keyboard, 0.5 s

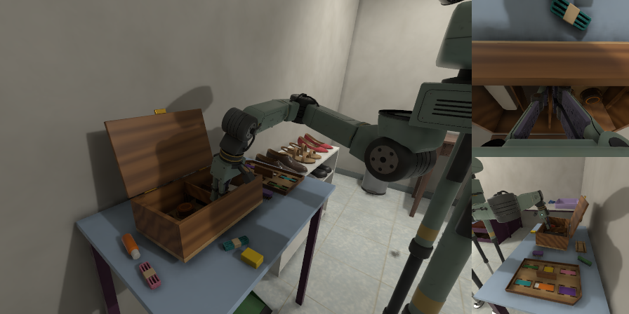R -39 358 580, -22 96 17, -62 0 -79, 5. Base. Camera 456, 1 36 93, 100 -3 0

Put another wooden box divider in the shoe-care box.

> f12 x5
